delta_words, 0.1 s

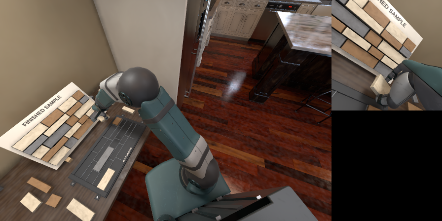R -392 645 441, 0 100 1, -82 0 57, 23, tips 15 21 124, 15 72 125, 6 45 62. Base. Camera 1573, 0 80 60, 100 0 0

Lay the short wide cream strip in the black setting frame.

R right 0 tipaway 0 close 15t502519495i502481495m500500500 B440498539
